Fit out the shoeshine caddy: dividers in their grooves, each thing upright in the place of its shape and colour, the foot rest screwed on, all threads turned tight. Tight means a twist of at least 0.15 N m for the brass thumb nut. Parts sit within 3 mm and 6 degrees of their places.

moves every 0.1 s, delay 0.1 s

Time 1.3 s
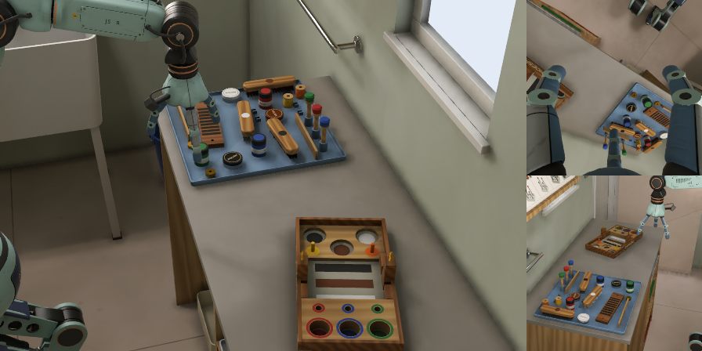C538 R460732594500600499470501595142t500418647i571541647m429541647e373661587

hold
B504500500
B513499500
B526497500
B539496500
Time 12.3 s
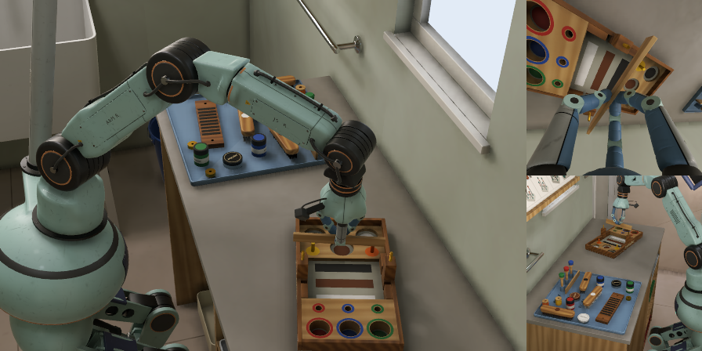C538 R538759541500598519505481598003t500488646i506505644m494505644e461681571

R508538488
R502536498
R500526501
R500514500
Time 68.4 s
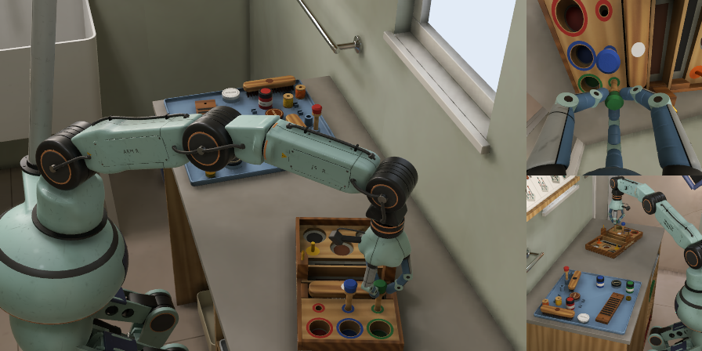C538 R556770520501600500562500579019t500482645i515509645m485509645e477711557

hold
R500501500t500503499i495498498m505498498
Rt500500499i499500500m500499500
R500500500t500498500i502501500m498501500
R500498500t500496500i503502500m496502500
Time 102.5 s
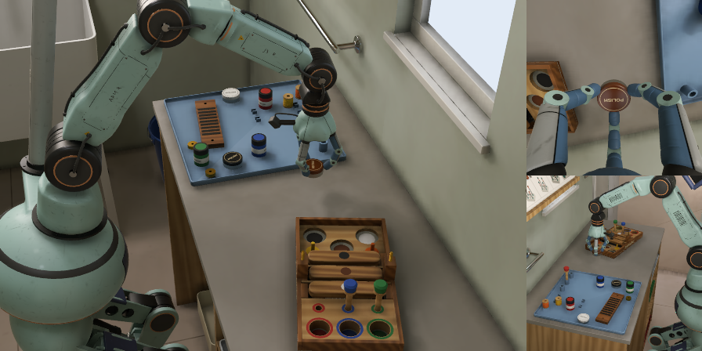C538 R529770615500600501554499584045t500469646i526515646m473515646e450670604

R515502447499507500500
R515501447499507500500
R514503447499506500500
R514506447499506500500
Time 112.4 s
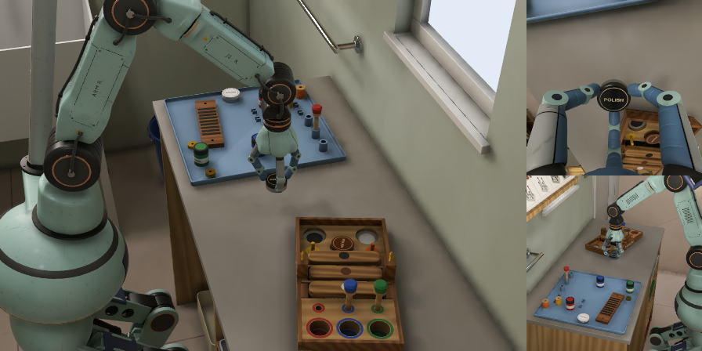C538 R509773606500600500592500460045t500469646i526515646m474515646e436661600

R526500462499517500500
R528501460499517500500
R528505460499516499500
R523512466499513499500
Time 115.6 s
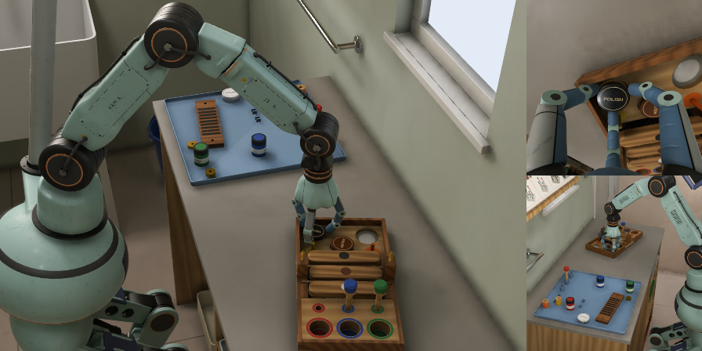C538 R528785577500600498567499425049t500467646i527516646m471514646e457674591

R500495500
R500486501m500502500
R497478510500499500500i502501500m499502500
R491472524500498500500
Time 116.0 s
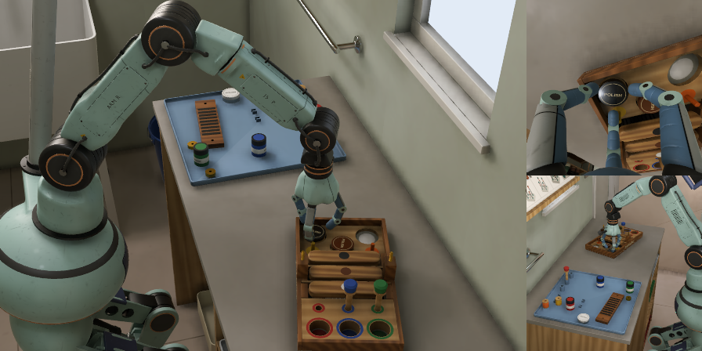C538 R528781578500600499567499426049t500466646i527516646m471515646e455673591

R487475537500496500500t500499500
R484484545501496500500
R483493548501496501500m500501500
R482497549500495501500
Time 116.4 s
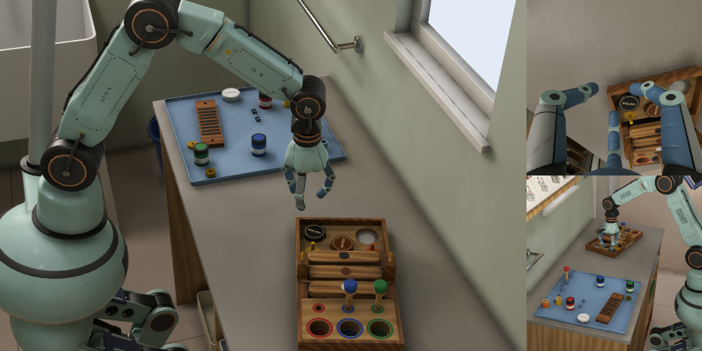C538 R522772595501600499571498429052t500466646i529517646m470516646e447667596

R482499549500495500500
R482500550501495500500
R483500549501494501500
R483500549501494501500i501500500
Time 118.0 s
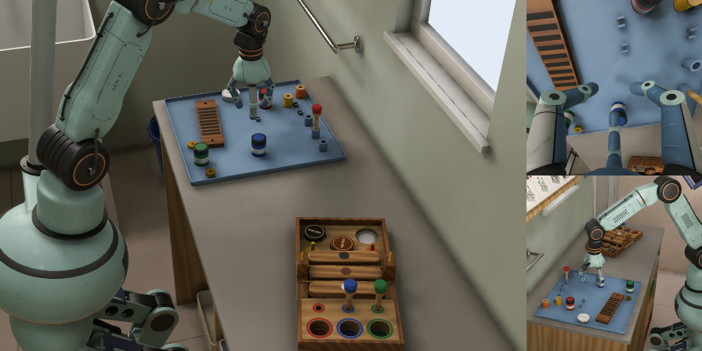C538 R491771682501600499591499458053t500465646i530517646m470517646e439668623

R483500549501495501500
R483500549500495501500
R483501550500495500500
R483504550501495500500
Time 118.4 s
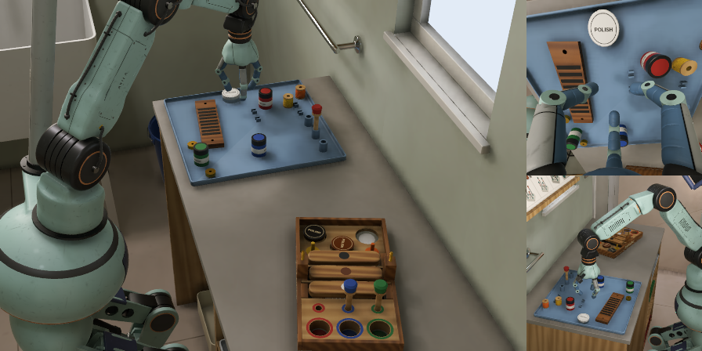C538 R483771704501600499594499466053t500465646i530517646m470517646e439674635

R484510545501496500500
R487517535501497500500
R492519523501498500500
R497517511
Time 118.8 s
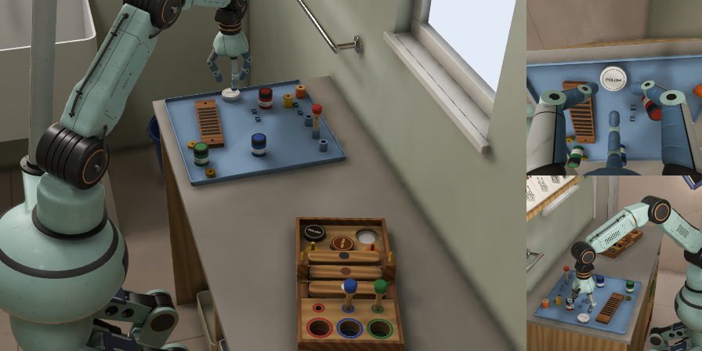C538 R477776722501600499596499471053t500465646i530517646m470517646e439683648

R499511503
R500505500
hold
hold
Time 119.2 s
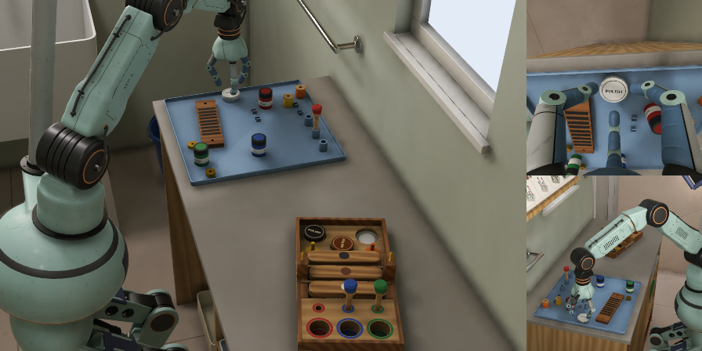C538 R476780724501600500596499471053t500465646i530517646m470517646e440686650

R500500500
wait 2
R499505500500499500500t500497500i503502500m497502500
R499510500
R500512500
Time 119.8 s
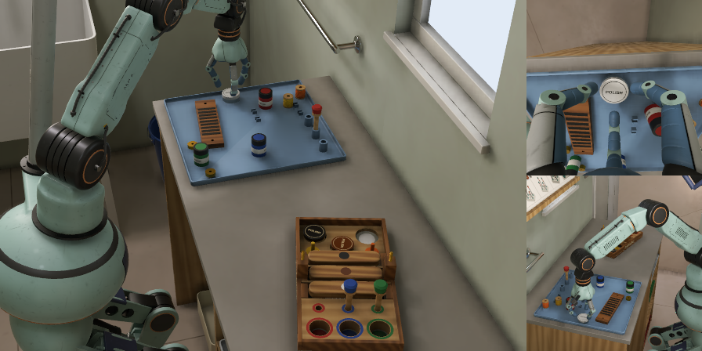C538 R476781724501600500596499472056t500464646i531518646m469518646e440686651

R500511500501500500500
R500509499
R500506500
R500503500
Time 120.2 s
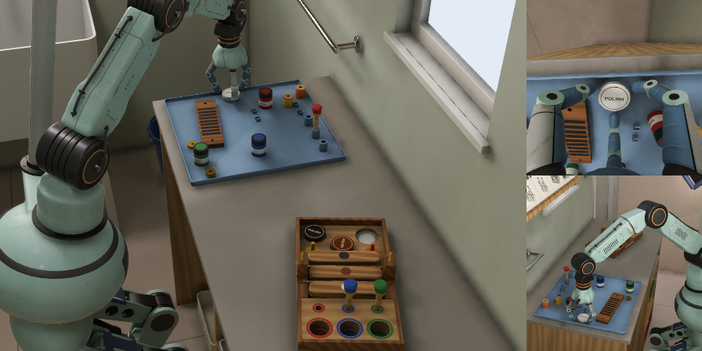C538 R476786724501600501596500472059t500463646i533519646m467519646e441687651

hold
hold
Rt500505500i496497500m505497500
Rt500501500i499499500m501499500
Rt500504499i494497499m506496499
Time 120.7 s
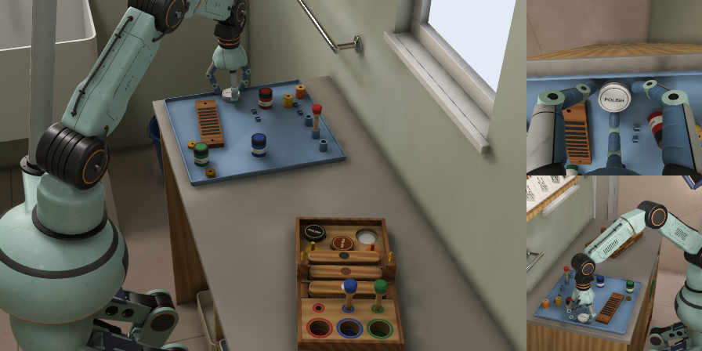C538 R476786724501600501596500472055t500465646i531518646m469518646e441688651

Rt500504500i496498500m504498500
hold
Rt500503501i497498501m503498501
Rt500500501i499500500m501499500
Rt500503499i495497499m505497498
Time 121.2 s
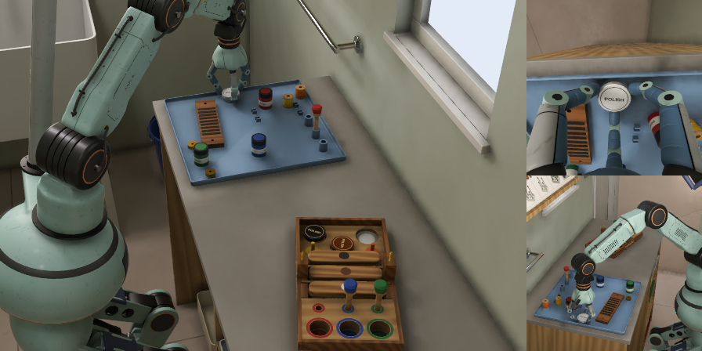C538 R476786724501600501596500472047t500468647i527516647m473516647e441687651

Rt500507497i491495496m510495496
Rt500508497i490494496m511494496
R500499500
R500492500
R501483498500502500500
R506474489500506500500
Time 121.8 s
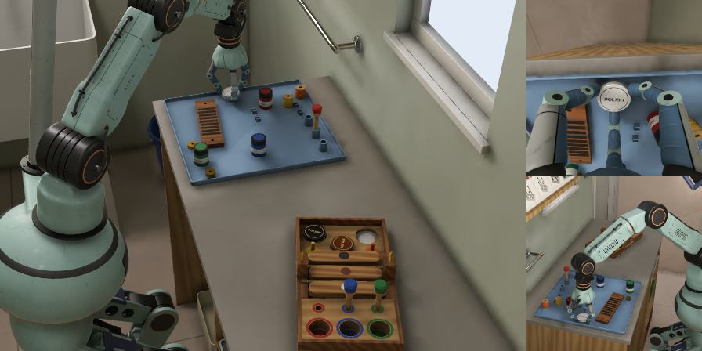C538 R476785724501600501596500472045t500469646i526515646m474515646e441687651

R513469478500509500500
R519474466500512500500
R523483458499514500500
R524491455499515500500
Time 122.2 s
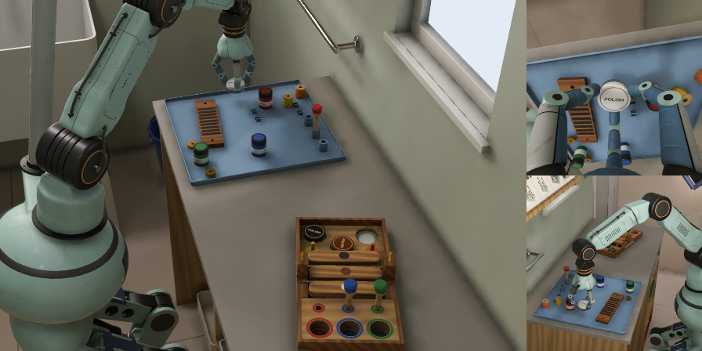C538 R481773714501600501592500460045t500469646i526515646m474515646e440680643

R525496454500516500500
R525498453500517500500
R525499454499518500500
R525500455499518500500
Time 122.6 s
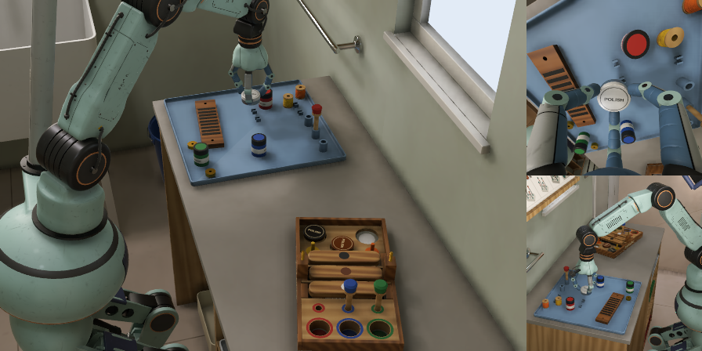C538 R492771694501600501579500439045t500469646i526515646m474515646e442673631

R525500457499518500500
R524500457499518500500
R523500457499518500500
R522500458500518500500m509493497
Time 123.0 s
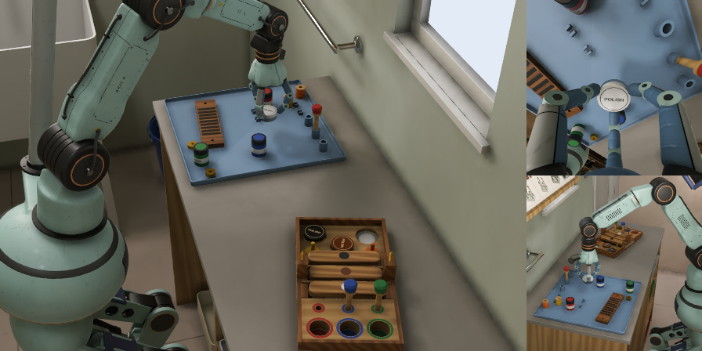C538 R503771675500600500559500420045t500469646i526515646m474515646e444670623

R522500460500518500500
R522500460499518500500
R523500460499519500500
R523500460499519500500
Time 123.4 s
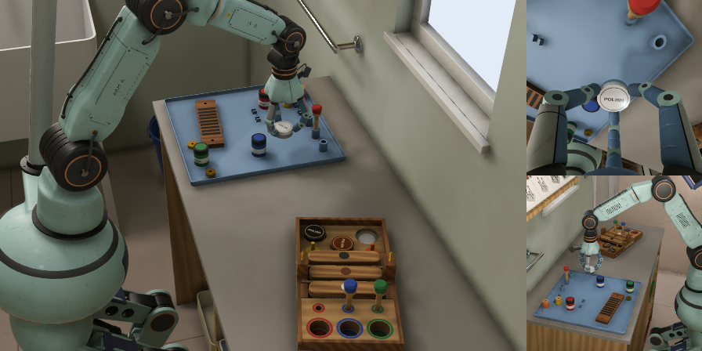C538 R513771657500600500535500406045t500469646i526515646m474515646e446669616

R522500459499518500500
R522500459499518500500
R522500460500518499500
R523500459500518499500
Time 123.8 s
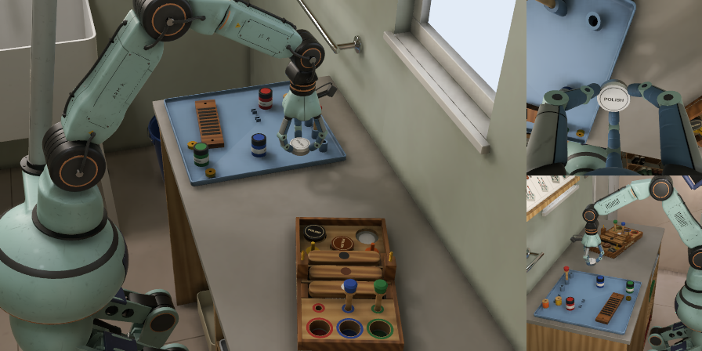C538 R523771639500600500507500400045t500469646i526515646m474514646e450670611

R523500458499518500500
R525500457499518500500
R525500456499518500500
R525500455499518500500
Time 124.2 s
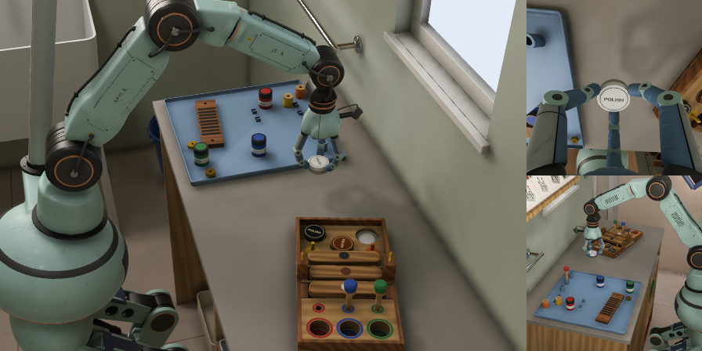C538 R533771620500600500480500402045t500469646i526515646m474514646e455673605

R525500455500517499500
R526500454500517499500
R526501453499516500500
R526504454499515500500
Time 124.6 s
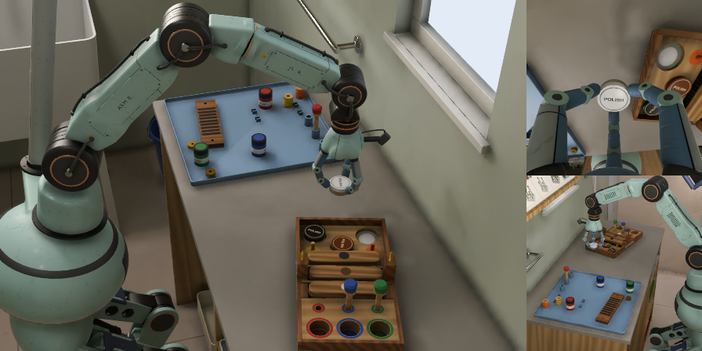C538 R544771600500600500454500411045t500469646i526515646m474514646e462679598

R525508456499514499500
R521515462499512499500
R515521473500509500500
R508520485500506500500
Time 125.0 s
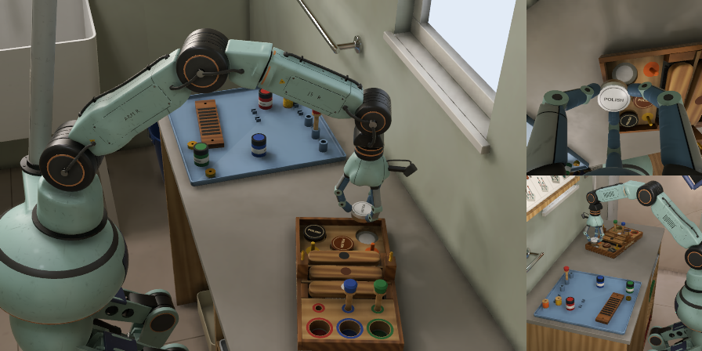C538 R555775581500600500437500423045t500469646i526515646m474514646e471689590

R503515495i492495497m510495496
R500508500499501499500
R500503501
hold
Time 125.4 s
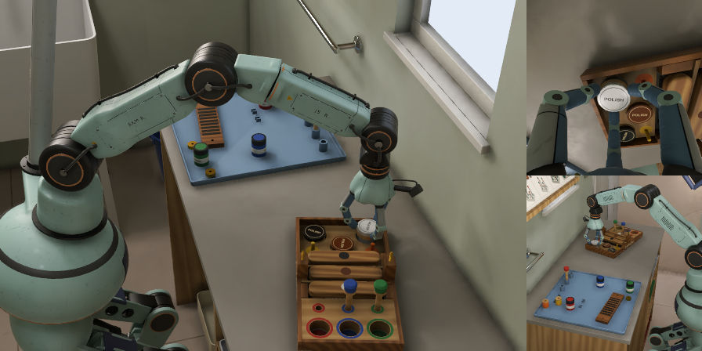C538 R557782577500600500432499426045t500469646i526515646m474515646e475693588

hold
hold
R499501500
R499502499
R499503499501499500500
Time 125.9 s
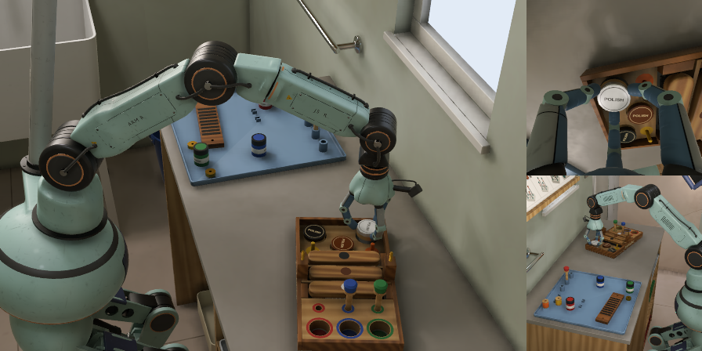C538 R557782577500600499432500426045t500469646i527515646m474515646e474693588

R499503499
R500503500500500500500
R500503500
R500504500m509494497
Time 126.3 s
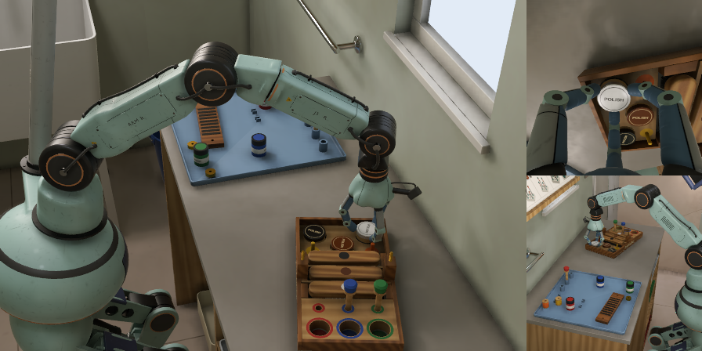C538 R557784577500600500433500426045t500469646i527515646m474515646e475693588

R500504500
hold
R500501500
hold
hold
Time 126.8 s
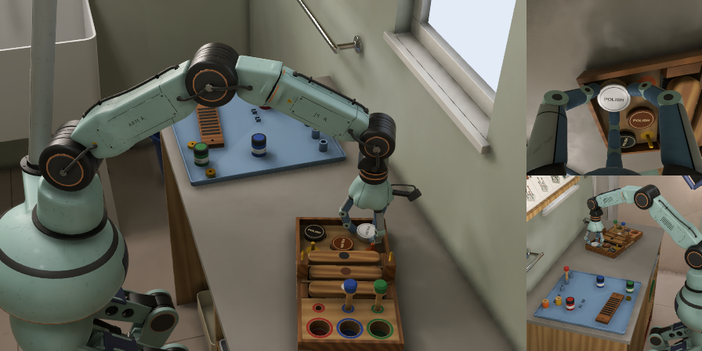C538 R557785577500600500433500426045t500469646i527514646m474515646e475694588

Rt500506498i493497498m506495498
Rt500502499i498499499m502498499
Rt500499500i501501500m499501500
Rt500498500i502501500m498501500
R500499500m499501500
R499491500
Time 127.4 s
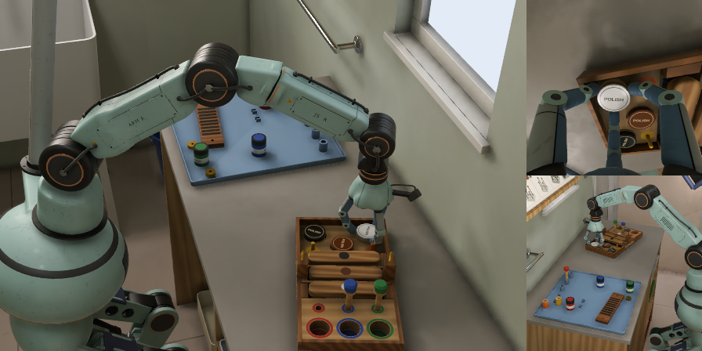C538 R557785577500600500433500426048t500467646i528515646m472516646e475694588

R497481502500499500500
R488471509500495500500i501501500m499501500
R477468518500492500500m498501500
R467474525500490500500t500499500i501501500
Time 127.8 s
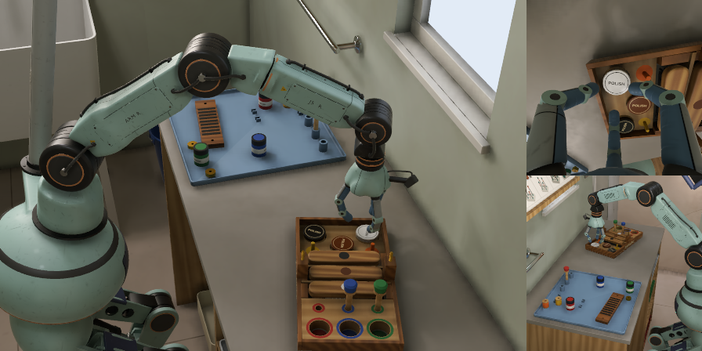C538 R553775580500600500437500423050t500466646i529516646m472516646e471689589

R461483530500489501500i501501500
R458490531500489501500i500501501
R458494531500488501500i500501501
R458497532500486501500
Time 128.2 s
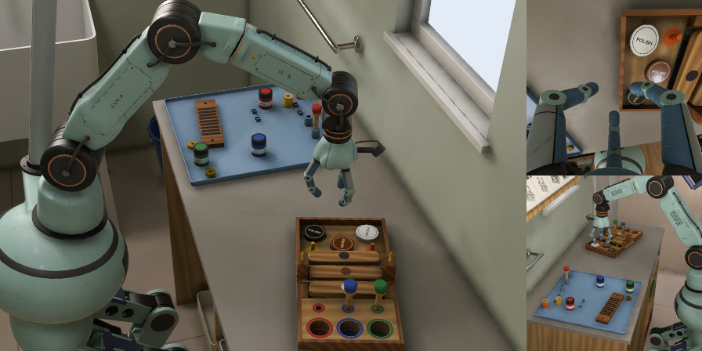C538 R536769592501600500450500413053t500466646i530517646m470517646e457674595

R457498532500486501500
R457498532501486501500
R458498531501486500500
R458498531500486500500
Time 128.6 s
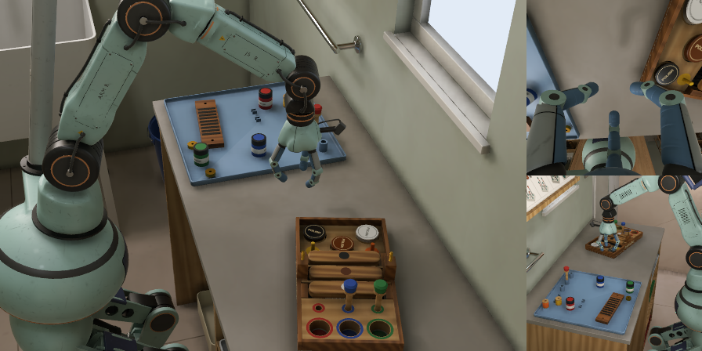C538 R517768606501600500470500405053t500466646i530517647m470517646e442664600

R458497532500485501500
R458497532501485501500
R458498531501486501500
R458498531500486501500
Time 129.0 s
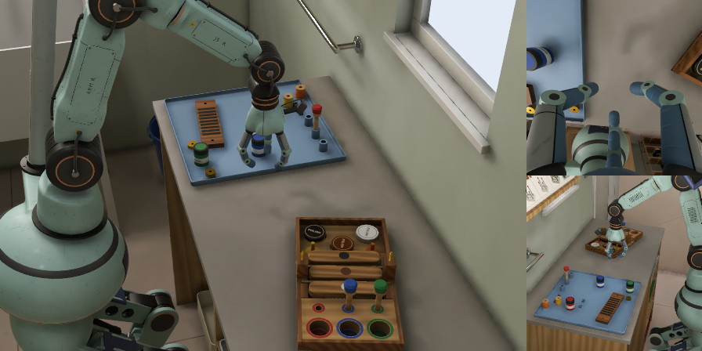C538 R499766620501600500492500400053t500466646i530517647m470517646e428658601

R458498532500486501500
R458498532500487501500
R458498531501488501500
R458499532501488501500
